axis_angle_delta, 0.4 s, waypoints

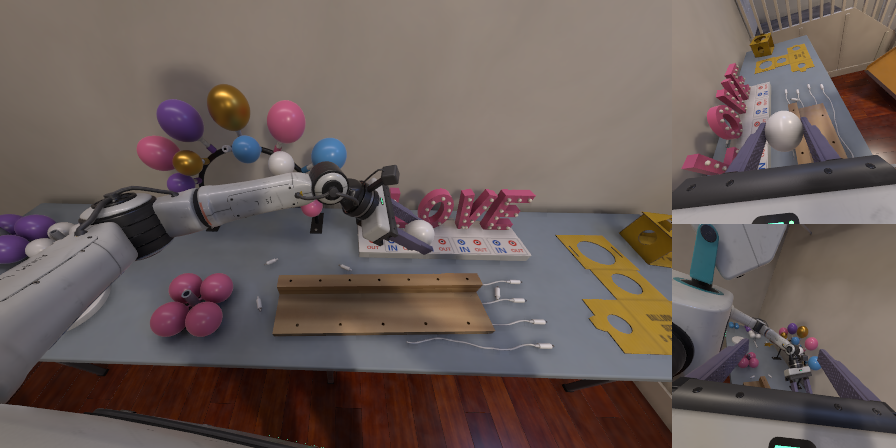R 241 -210 510, 40 92 -7, 90 -37 25, 128. L 516 -125 220, 19 -78 -60, -98 -15 -11, 61. Base. Head 9 45. Camera 150 13 598, 70 11 -71, 16 -99 0

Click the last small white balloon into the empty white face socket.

right position: 0.0 0.0 0.0; rotation: -0.74 0.24 -0.62 0.1
left position: -0.6 14.1 5.1; rotation: 0.29 -0.91 -0.29 17.3; gripper: 5.6
base: 0.0 0.0 0.0
